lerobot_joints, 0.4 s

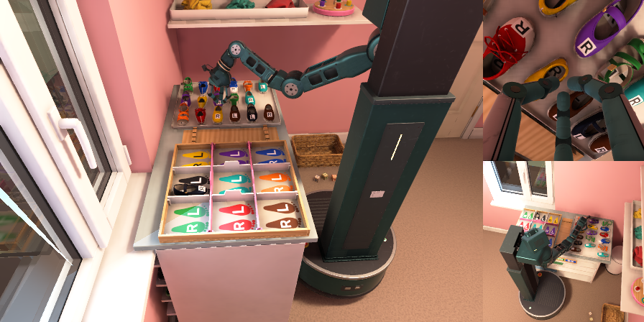R joints -65 50 72 21 -86 138, 315 557 81, 16 6 -99, 32 -95 0, 13, tips 0 -15 153, 13 7 152, -13 7 152. Torso joints 477. Base. Camera -910 524 758, 76 -4 -65, -5 -100 -1
{"j1.pos": -65.1, "j2.pos": 50.2, "j3.pos": 71.7, "j4.pos": 20.5, "j5.pos": -85.6, "j6.pos": 138.3, "grip.pos": 9, "thumb_x.pos": 0.0, "thumb_y.pos": -15.1, "thumb_z.pos": 152.6, "index_x.pos": 12.7, "index_y.pos": 7.3, "index_z.pos": 152.2, "middle_x.pos": -12.7, "middle_y.pos": 7.3, "middle_z.pos": 152.0, "t1.pos": 476.8, "forward.pos": 0.0, "left.pos": 0.0, "turn_left.pos": 0.0}

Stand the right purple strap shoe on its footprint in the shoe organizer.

{"j1.pos": -65.3, "j2.pos": 50.1, "j3.pos": 72.0, "j4.pos": 20.3, "j5.pos": -85.8, "j6.pos": 138.5, "grip.pos": 9, "thumb_x.pos": 0.0, "thumb_y.pos": -14.9, "thumb_z.pos": 152.4, "index_x.pos": 13.1, "index_y.pos": 7.4, "index_z.pos": 152.3, "middle_x.pos": -13.1, "middle_y.pos": 7.4, "middle_z.pos": 152.2, "t1.pos": 476.8, "forward.pos": 100.8, "left.pos": -0.1, "turn_left.pos": -0.1}
